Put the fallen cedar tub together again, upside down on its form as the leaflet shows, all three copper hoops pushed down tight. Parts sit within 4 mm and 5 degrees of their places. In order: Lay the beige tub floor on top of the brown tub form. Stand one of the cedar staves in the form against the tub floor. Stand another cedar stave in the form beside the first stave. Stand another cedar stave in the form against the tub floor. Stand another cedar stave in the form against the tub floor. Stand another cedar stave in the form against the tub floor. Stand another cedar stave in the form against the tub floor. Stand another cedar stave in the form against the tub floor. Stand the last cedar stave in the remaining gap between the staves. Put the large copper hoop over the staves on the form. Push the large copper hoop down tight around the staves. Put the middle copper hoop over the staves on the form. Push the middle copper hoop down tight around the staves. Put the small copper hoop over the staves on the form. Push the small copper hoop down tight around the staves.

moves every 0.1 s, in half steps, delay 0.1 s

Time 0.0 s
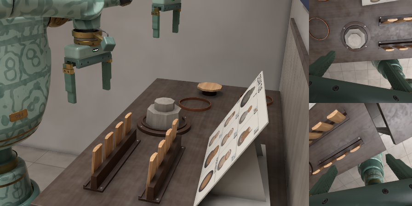C521 R458583461499600500444500417110e407520410 L509562560501600501444501417109e467533613

hold
B500501500
B500503501
B500507502
L500500502 B499511503
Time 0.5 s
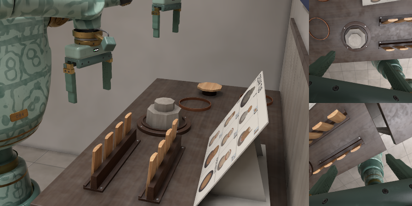C521 R459583462499600501444500417110e408520412 L510562561501600501444501417109e468533614

B499514504
B499517505
R498498500 B499520505
B498523506
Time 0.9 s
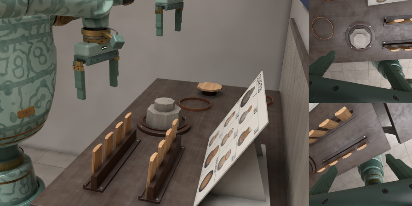C521 R463583469499600500445500417110e412520416 L512562568501600501445501417109e469533619

B498526507
B498529509
B498532509
B498535510
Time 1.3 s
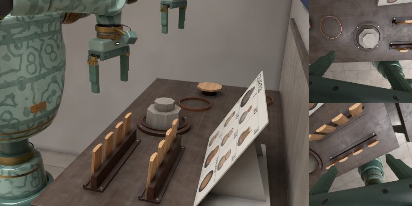C521 R471583483499600500447500415110e422520431 L518562584501600501447501415109e474533635

B498537510
B497539511
B497541511
B497542512
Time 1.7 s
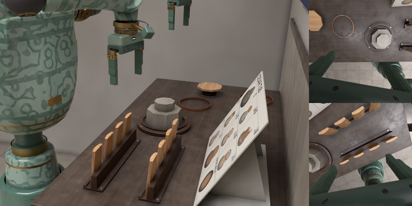C521 R481583502499600500450500413110e434520447 L524562604501600501450501413109e478533653

B497545513
B497546513
B497547513
B497548513
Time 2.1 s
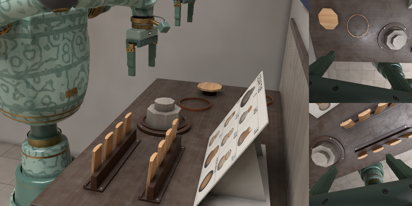C521 R492583524499600500454500411110e446520467 L531562628501600501453501411109e483533675

B497549513
B497550514
B496550514
B496550514
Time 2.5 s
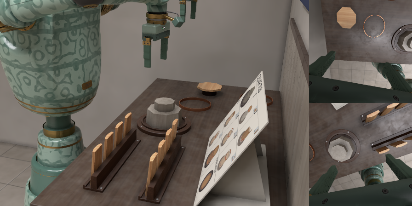C521 R502583548499600500457500410110e459520490 L537562654501600501457501410109e487533699

B497550514
B497549514
B497549514
B497548513
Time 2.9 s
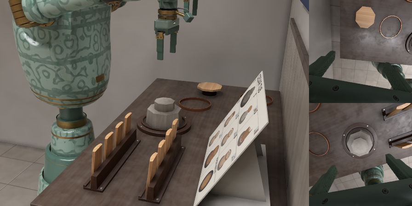C521 R512583573499600500461500408110e471520513 L542562679501600501461501408109e490533723

B497547513
B496545512
B497544512
B497542512
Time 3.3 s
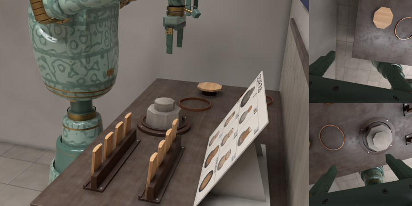C521 R519583596499600500465500406110e482520535 L545562704501600501465501406109e492533745

B497539511
B497538510
B498536510
B498533510
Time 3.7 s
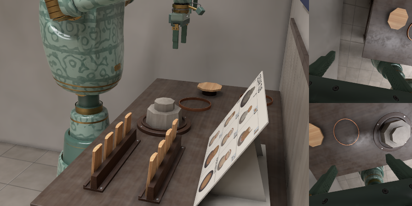C521 R525583616499600500468500405110e489520553 L547562724501600501468501405109e493533764

B498531509
B498528508
B499525507
B499522506
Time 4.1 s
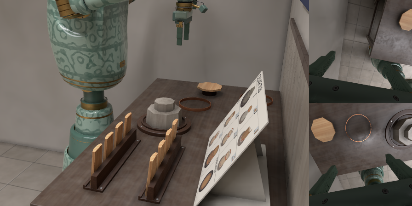C521 R529583631499600500470500404110e495520567 L549562740501600501470501404109e493533778

B499519505
B499515504
B499512503
B499509502
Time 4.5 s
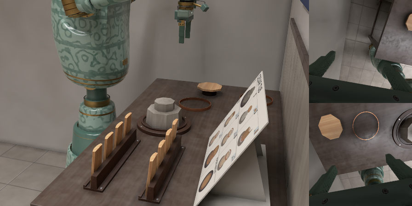C521 R531583639499600500472500404110e498520574 L549562748500600501472501404109e493533785

B500506502
hold
hold
hold
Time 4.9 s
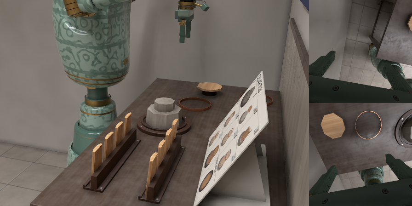C521 R531583640499600500472500404110e498520576 L549562750500600501472501404109e493533787

hold
hold
hold
hold
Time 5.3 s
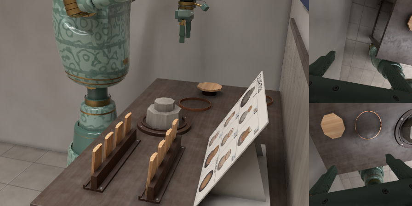C521 R531583640499600500472500404110e498520576 L549562750500600501472501404109e493533787

hold
R498502500 L498502500
R500514500e502506500 L500514500e504520498
R500530500e504516500 L502530498e510540499
R500542500e506530499 L502542498e510554499
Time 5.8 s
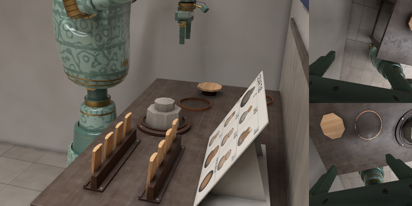C521 R531586640499600500472500404110e499522576 L549566750500600501472501404109e494537787

R502550500e510538497 L502550500e508560499
R500556500e512544497 L500556500500500502500e506560501
R498556500e512544497 L498558500e504556500
R500544498500500502500e511538495 L500546498e504550500
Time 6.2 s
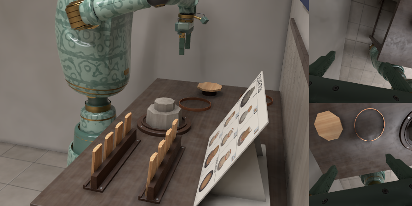C521 R532599640499600500472500404110e501531575 L550578750499600501472501404109e495550787

R500540498e511538495 L498540498e504550500
R498542500e511538495 L498540500e502548500
R498542502e511538495 L498542500e500546502
R498534502e511532495 L498536500e502542500
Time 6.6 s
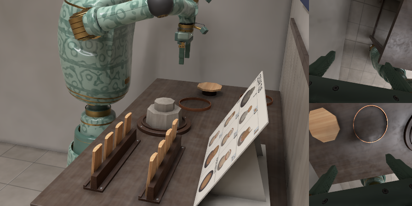C521 R532608640498600500472500404110e504540575 L550588749500600501472501404109e495561787

R498530500500500498500e509528495 L498530500e502540500
R498522500e507522495 L498524500500500498500e502538500
R498508500e504510498 L498510500e502526500
L498500502e500510502
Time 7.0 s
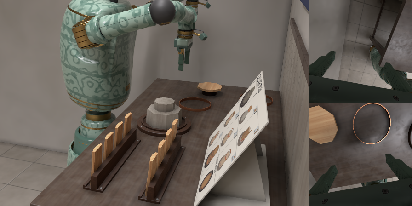C521 R532613640499600500472500404110e505545574 L550593749501600501472501404109e496569787

Le500500502
Le498500502
Le498502500
hold
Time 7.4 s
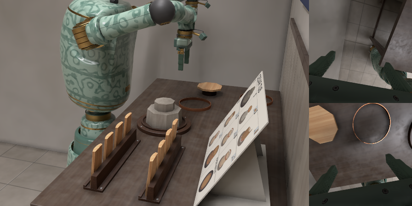C521 R531613640499600500472500404110e505544574 L549593750501600501472501404109e496569787

hold
R508508501502518502460 L505510486500508498460
R520520502503538506460 L511522467498520496460
R536532501507558511460 L519538444497536494460
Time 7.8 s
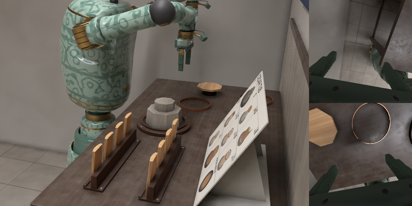C521 R533615640497600502459500409077e506547574 L551595746502600500465501406074e497568787

R546538502509576513460 L527550424495550491460
R550542503511584511460 L531560406491560489460
R550542503513584507461 L534564399489564489464
R552542503516584505500 L534566397489568489500
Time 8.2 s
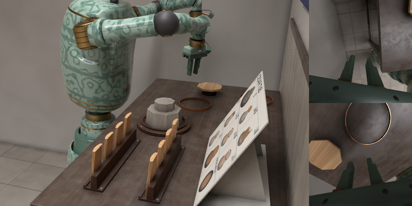C521 R544624641492599513414500449000e509558574 L558608727507600494429500429000e505566783

R554542503518584504500 L532564395487568491500
R554540503518582502500 L532564395485566493500e562496460
R552536503516578500500 L532566395485566493500e567500450
R542528502512560497500 L530566396484568495500
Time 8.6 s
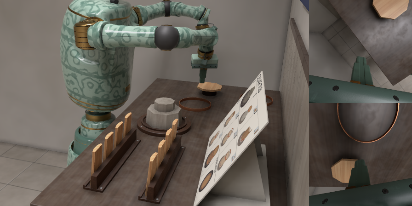C521 R556633642502596527400500508000e509569572 L565622704505598481404500473000e520565773

R526518500508538497500 L530564398484566497500
R514508499504520496500 L527556408486558499500
L519546425488548499500
L511530449492534499500
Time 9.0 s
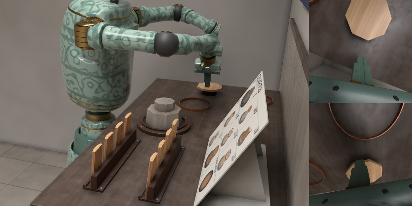C521 R560635642508595530404500527000e509572571 L570634686496596473401500513000e531569762

L507518471496518500500
L503508486496508500500
L500500496
hold
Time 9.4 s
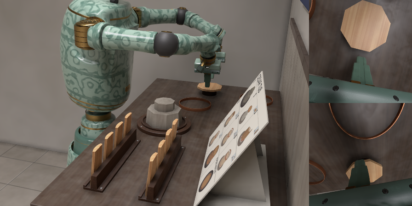C521 R560635642509595530404501527000e509572571 L572638680492595470404500527000e536572755

hold
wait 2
R498518502 L500518496502502500500
R499538506500502502500 L503534492
R501546506 L503538490500502500500
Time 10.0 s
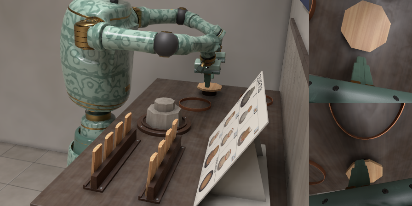C521 R559638642509595530404500527000e509575572 L572641679491595471404500527000e537574753

R501542508500502500500 L501532490
R501528510 L497520490500502500500
R503512512 L495508487
R503504514 L495504487
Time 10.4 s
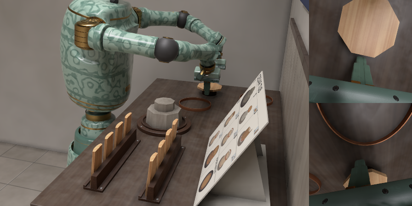C521 R560646645508595530404500528000e510579574 L572647677491595471404500529000e538577751

R503502512 L495502487
R501500508 L497500492
R499494506 L497494494
R499472506 L497470494e502480500
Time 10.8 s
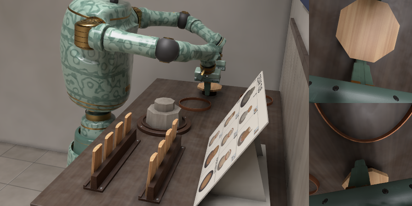C521 R561646646508595529404500528000e510579576 L572647676491595471404500529000e538577750

R499444506 L497444494
R496416504 L493418491
R492400497 L489400485
R484398480502500500500 L481400468
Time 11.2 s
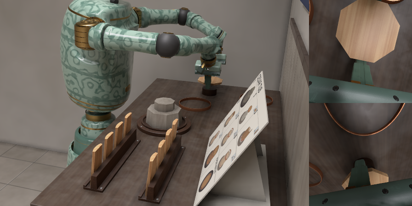C521 R561633646509595529404500528000e510569574 L571634675492595471404500528000e538569751

R474408461 L470410451
R459434440 L455436427
R449462421 L444464410e521464446
R444484412 L439484402e524474434
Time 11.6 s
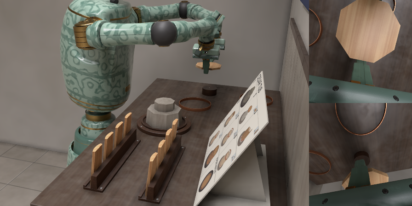C521 R554617634509595529404500529000e502560559 L564618664492595471404500528000e541560744

R442494410 L437494402500500500500
R442496412 L439498402
R440498410 L439498402
R440498408 L437498402
